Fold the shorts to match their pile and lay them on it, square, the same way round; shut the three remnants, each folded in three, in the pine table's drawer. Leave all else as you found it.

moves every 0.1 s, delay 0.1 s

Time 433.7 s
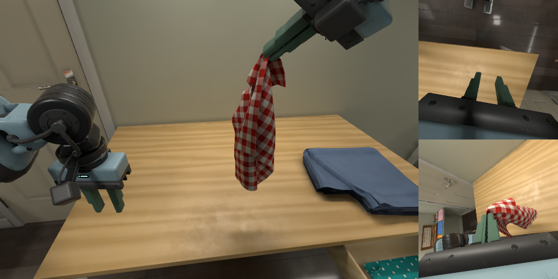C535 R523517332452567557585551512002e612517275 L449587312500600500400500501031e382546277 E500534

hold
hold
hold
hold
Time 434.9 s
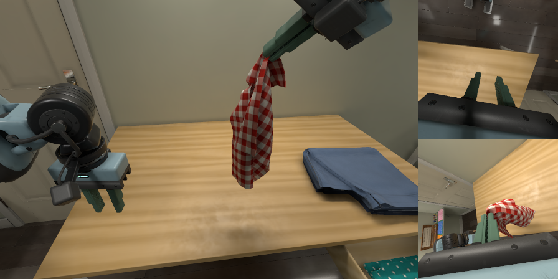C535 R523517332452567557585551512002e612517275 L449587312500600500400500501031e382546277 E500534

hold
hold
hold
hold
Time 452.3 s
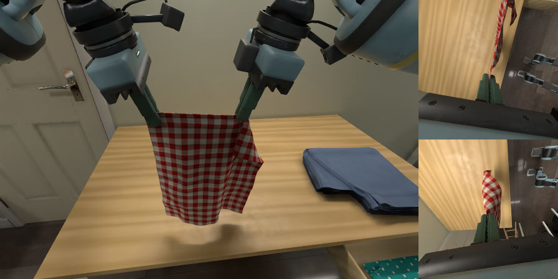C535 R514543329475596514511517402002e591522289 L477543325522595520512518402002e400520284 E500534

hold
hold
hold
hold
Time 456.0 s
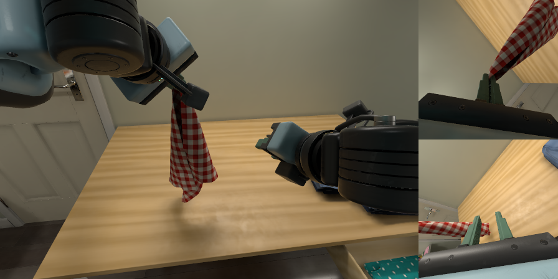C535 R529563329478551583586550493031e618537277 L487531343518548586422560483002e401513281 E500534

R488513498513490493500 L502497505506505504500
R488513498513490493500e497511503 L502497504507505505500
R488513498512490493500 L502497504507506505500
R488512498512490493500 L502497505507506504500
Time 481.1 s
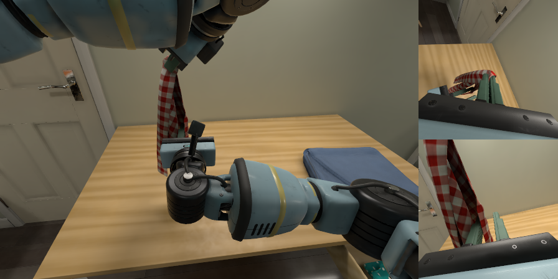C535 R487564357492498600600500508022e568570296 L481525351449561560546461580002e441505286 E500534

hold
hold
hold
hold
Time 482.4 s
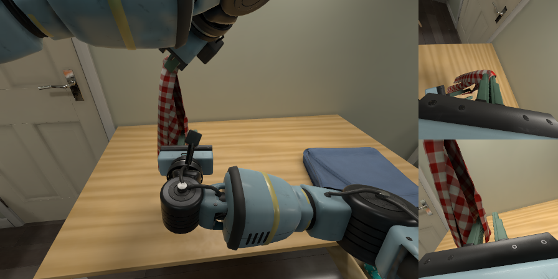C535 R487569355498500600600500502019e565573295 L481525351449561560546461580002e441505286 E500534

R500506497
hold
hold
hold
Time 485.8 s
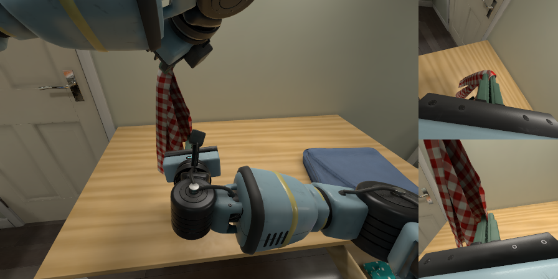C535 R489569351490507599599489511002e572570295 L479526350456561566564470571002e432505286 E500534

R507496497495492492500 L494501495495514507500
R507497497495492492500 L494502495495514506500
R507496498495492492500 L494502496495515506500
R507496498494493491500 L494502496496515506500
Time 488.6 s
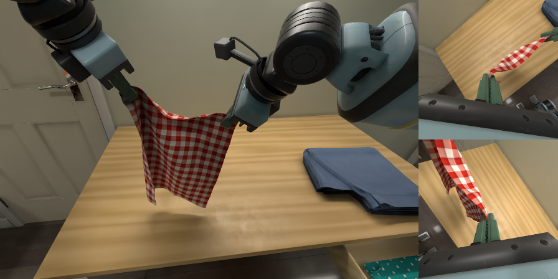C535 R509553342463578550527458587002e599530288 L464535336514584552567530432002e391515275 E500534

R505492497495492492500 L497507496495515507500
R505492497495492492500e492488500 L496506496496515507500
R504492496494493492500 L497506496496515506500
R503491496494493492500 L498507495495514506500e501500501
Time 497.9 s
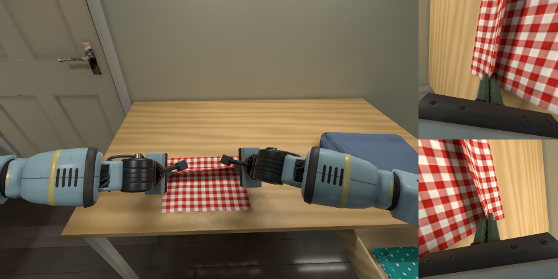C541 R523625359477573565497433574002e599567283 L468625354512574567502567426002e392560291 E505540

hold
R500499501500500500500
hold
hold
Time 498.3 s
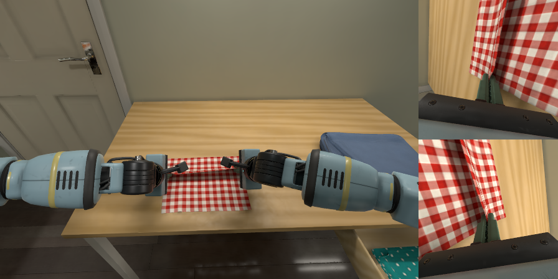C541 R523625358477572565498433574002e599568282 L468625354512574567502567426002e392561291 E505540

R500500500500500500510 L499499500500499500510
R500500500500500500507 L499499500500499500507
L500500500500500500500
L501500501
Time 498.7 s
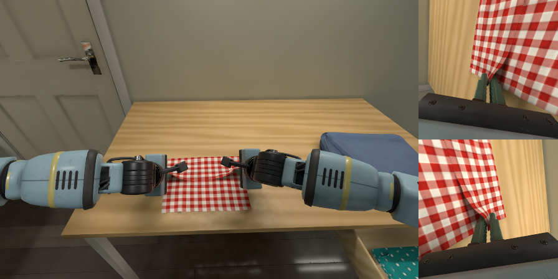C541 R523625358477573565498433574008e599568282 L467625354512574567503567426008e392561291 E505540

R500500500500500500509 L501500501500500500509
hold
hold
hold
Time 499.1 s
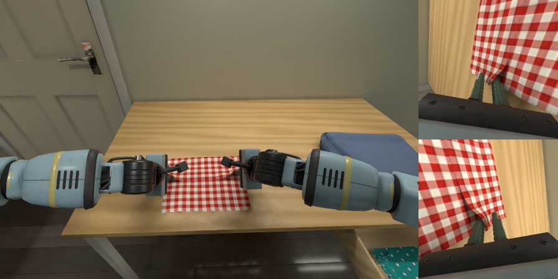C541 R523625358477573565498433574017e599568282 L468625354512574567503567426017e392561291 E505540

R499499499 L500500499e500496501
R500498495 L500499496
R500497491 L500498493
R501497489 L500497492
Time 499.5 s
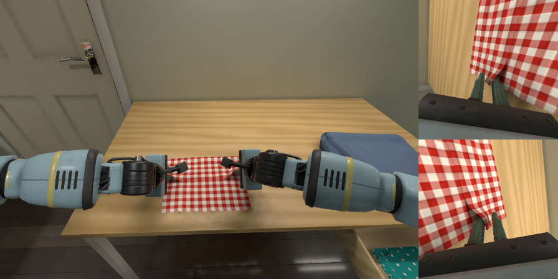C541 R523625357477573565498433574017e599568282 L468625353512574567503567426017e392560291 E505540

R501498488 L501497491
R501498488 L500497491
R500497488500500500503 L500497491500500500503
R500495486498500500500 L500495489498500500500
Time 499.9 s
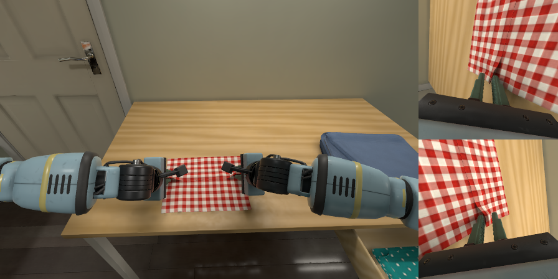C541 R523624352477572565498433574018e602568280 L468624349512574567503567426017e391560290 E505540

R500493484496500500500e506491499 L501493485496500500505
R500491484496500500500 L501491484495500500500
R500492484495500499507 L501492484494500500505
R501496484490501497500 L502495484490499501500
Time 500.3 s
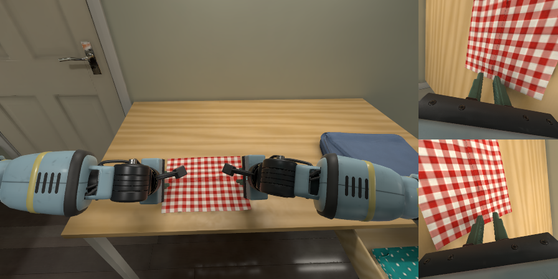C541 R523621345477576561498437577026e605565280 L468620343512577562503563422027e390558289 E505540

R501498485486502495504 L503498484486499502504
R501500485484502495500 L503499484484499503500
R501500484483502495505 L503499484484499503505e509488507
R501499483483502494500 L504499484483499503500
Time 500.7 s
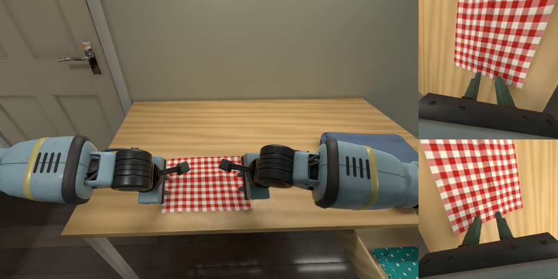C541 R524620337485589542496457590036e602560283 L469619335508590543502543410036e392553291 E505540

R501498484484502494505 L504499483483499503505
R501499484484502494500 L503499483483498503500
R501499484484502494504 L503498483484498503504
R501498483483502494500e487491507 L504498483484499503500
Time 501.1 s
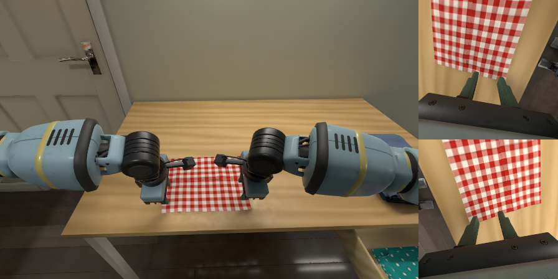C541 R524619331494597523496476597045e598557285 L470619329504597523502523403045e395551294 E505540

R501498484485502495500 L503498485485499503500
R501498490491501497500 L502498490490499502500
R500500496496500499500
hold
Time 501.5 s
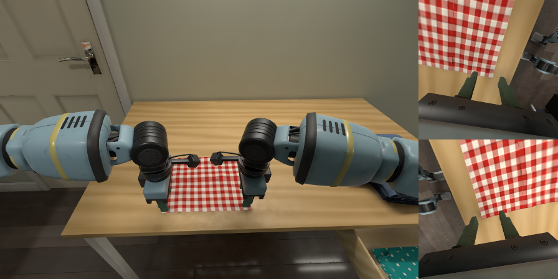C541 R525619326500600506497494600045e593555287 L471618324500600505503505400045e399551296 E505540

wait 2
R501500499 L501500499 B501500500
R501500497 L501500498 B503500501
R502500495500501500500 L502500496 B504500503
R502501494 L502501495500501500500 B506499504
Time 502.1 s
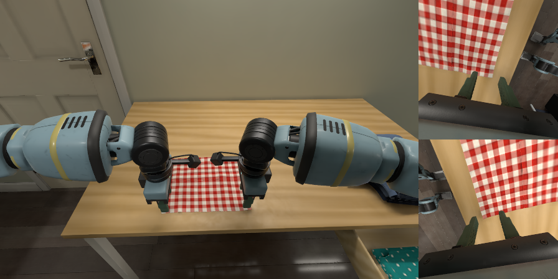C541 R525618326500600506497494600045e593555288 L472618323500600506503506400045e399551296 E505540

R502500491500501500500 L502501493 B508499504
R503500489 L503500491500501500500 B510499505
R504501488500501500500 L504500490499501500500 B512499506
R504501487500502500500 L504500489499502500500e502498501 B513499507
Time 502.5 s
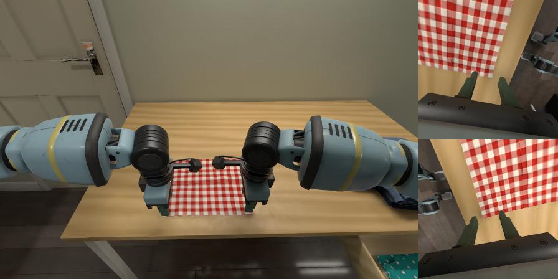C541 R526619322500600506498494600045e596555286 L473618320500600506502506400045e399551296 E505540

R504500486 L504500488500502500500e502496501 B514500507
R504500484500501500500 L504500487 B515500507
R504500483500502500500 L504500486500501500500 B515499508
R504500482 L504501486500502500500 B516499509
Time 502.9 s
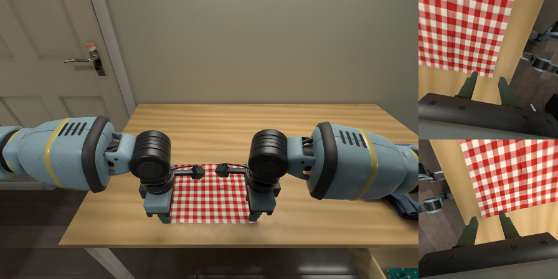C541 R528619316500600506501494600045e600555285 L474618315500600506500506400045e400550296 E505540

R505500482500502500500 L505500485500502500500 B516499509
R504500482 L504500485500502500500 B517499508
R504500483499502500500 L504500486500502500500 B516499508
R504500483 L504500486 B516499508
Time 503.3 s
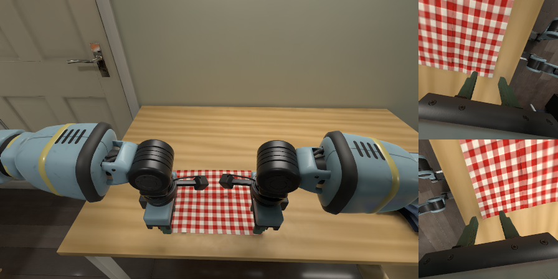C541 R530619308500600506503494600045e603556282 L476618309500600506497506400045e400550296 E505540

R503500483500501500500e505497497 L504500486499501500500 B515499508
R503500484500501500500 L504500487499502500500 B514499508
R503500486500502500500 L503500488 B513499507
R503500486 L502500489500501500500 B512499506
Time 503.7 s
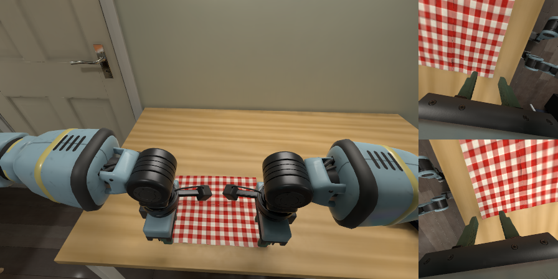C541 R531619300500600506506494600045e607555281 L478618302500600505494505400045e401551297 E505540

R502500488 L502500490500501500500 B511499506
R501500490500501500500 L502500491500501500500 B510499505
R501500492 L502500493500501500500 B508500504
R501500494 L501500495 B505500503
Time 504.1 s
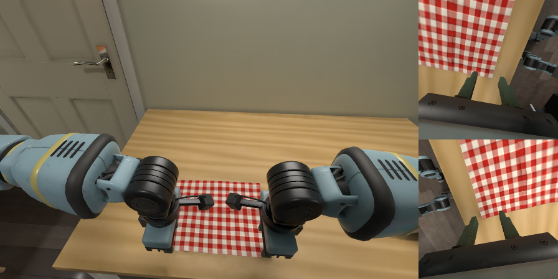C541 R532619295500600506508494600045e608556280 L479618298501600505493505400045e402552297 E505540

R501500495 L500500497 B503500502
L500500498 B502500501
hold
hold
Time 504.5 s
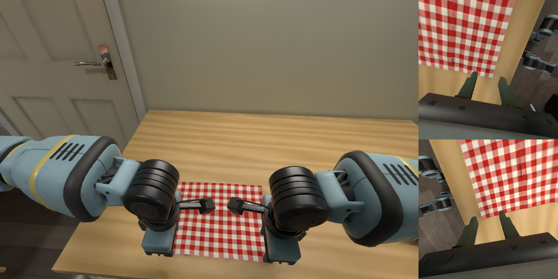C541 R532619294500600506508494600045e609556279 L479619297501600505493505400045e402552297 E505540

hold
R500501499 L500501500
R500508498 L501508499
R500515497 L501515498
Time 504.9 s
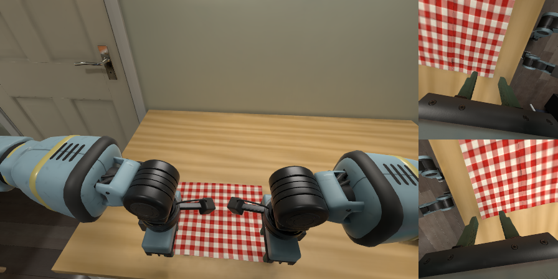C541 R532619294500600506508494600045e609556279 L479619297501600505493505400045e402552297 E505540

R499518496499501500500 L501518498500501500500
R499518496 L501518499
R500516497 L501517499
R500514499 L500514499
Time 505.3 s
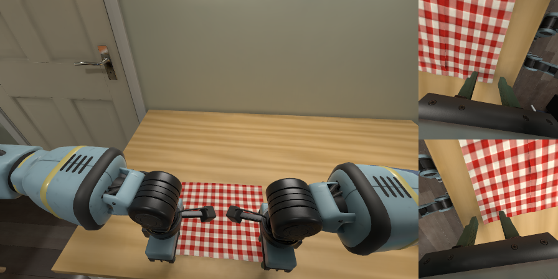C541 R532626292500600505508495600045e608560279 L480626296501600505492505400045e403556297 E505540

R500508500 L500508500
R500503500 L500503500
hold
hold
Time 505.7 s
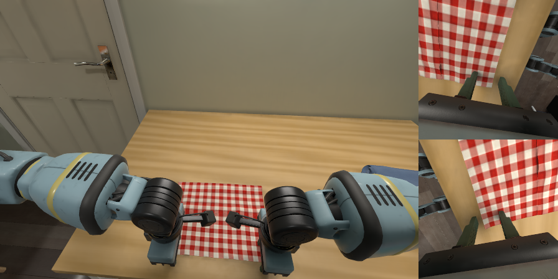C541 R532629292500600505508495600045e608562279 L480629296501600505492505400045e404558297 E505540

R500501500500500500494 L500503500500500501494
hold
hold
hold
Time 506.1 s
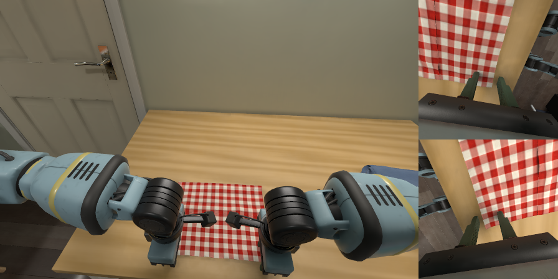C541 R532629292500600505508495600039e608562279 L480629296500600504491504400039e404558297 E505540

R500501501500500500493 L500502503502499500493
hold
hold
L500502503501500500500
R500501502501500500494 L500502503501500500493
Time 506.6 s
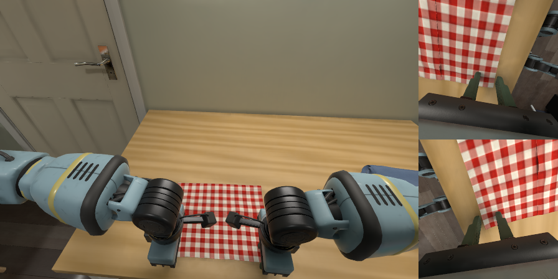C541 R532629292500600505508495600032e608562279 L480629295500600504492504400033e404558297 E505540

hold
R500501501
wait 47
R500501501500500500492 L500502503501499500492
hold
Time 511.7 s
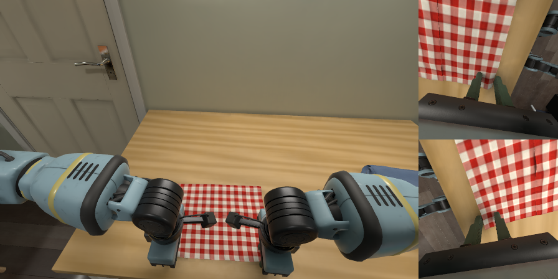C541 R532629292500600505508495600026e608562279 L480629296500600504491504400026e404558297 E505540

L500502503501500500500
hold
R500501500500500500493 L500502502500500500493
hold
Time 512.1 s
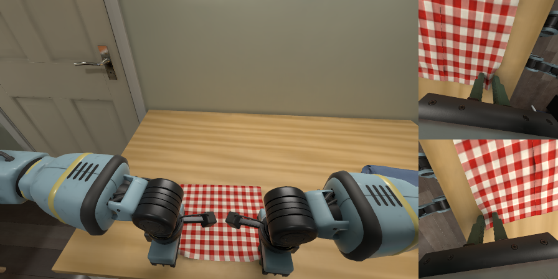C541 R532629292500600505508495600019e608563279 L480629296500600505492505400019e404558297 E505540

L499502500
hold
R500501501500500500496 L499502500500500500496
hold
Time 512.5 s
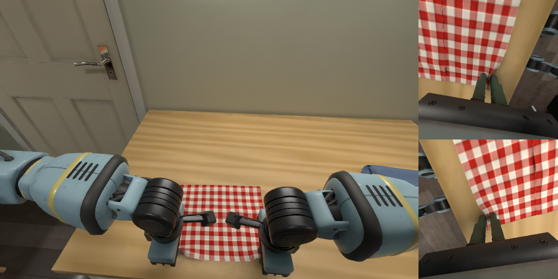C541 R532629292500600506508494600009e608562279 L480629296500600505492505400006e404558297 E505540

hold
R501503500
L500502499500500500495
hold
hold
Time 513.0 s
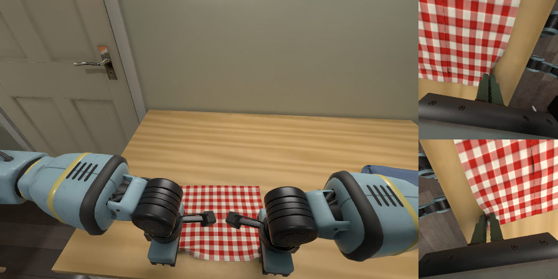C541 R532629292500600506508494600009e608562279 L480629296501600506492506401002e404558297 E505540

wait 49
R500501500 L500501500
hold
R501500500 L500500500
R501499500 L500499500
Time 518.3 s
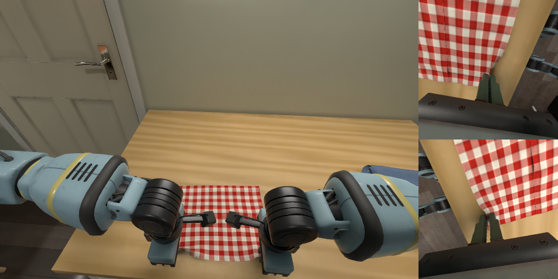C541 R532629292500600506508494600008e608562278 L480629296501600506492506401002e404558297 E505540

R500496501498500500500 L500496501498500500500
R500494501497500500495 L500493501497500500500
R500493501496500500500 L500492501496500500500
R500493501497500500494 L500493501496500501500
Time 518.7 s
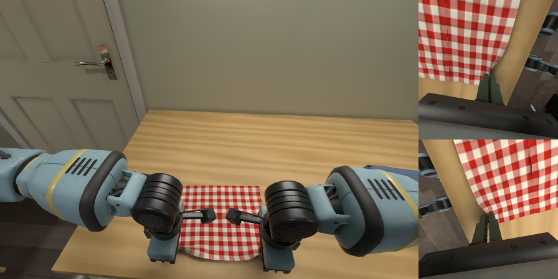C541 R532627292500600502508498600006e608561279 L480626296501600502492502400002e403557297 E505540

R500495501498500500500
hold
hold
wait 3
R500495505495499500500 L500495504495499500500
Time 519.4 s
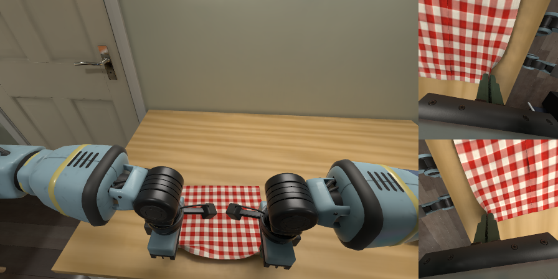C541 R532625292500600500508500600002e608560279 L480625297500600500492500400002e404556297 E505540

R500489510491499501500 L500490507490498500500
R500486512489499501500 L499488510487498501500
R501486511489499501500 L500488510487498501500e505492503
R501485511489498501500 L501487509487499501500e506494503
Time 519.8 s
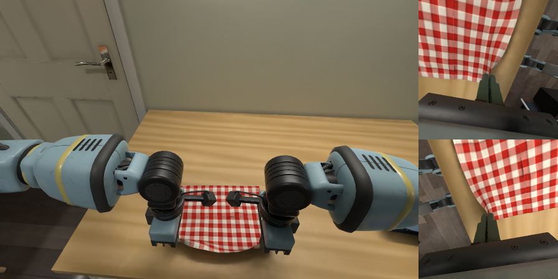C541 R532622296499599489507511599002e607559280 L480622299499599488494488401002e404555297 E505540

R500486512489498501500 L501487509488499500500e505499502
R500491516492499500500 L500492513491498500500e505501502
R500496519494499500500 L499498516493498500500e507501503
R500498521495499500500e488497507 L500499518495499500500
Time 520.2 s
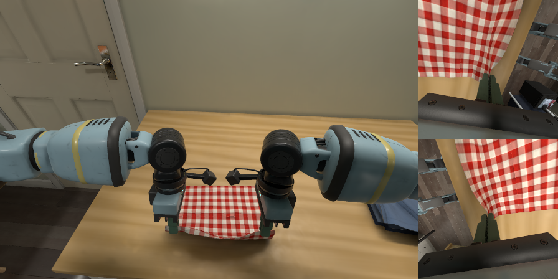C541 R533616301499597475505525597002e603557282 L480617304499596471496471404002e407554299 E505540

R500499521495499500500e487497507 L500499518495499500500
R500499521496498500500 L500499518495499500500
R500500521496498500500 L500500518495499501500
R500499521496499500500 L500499518495499501500
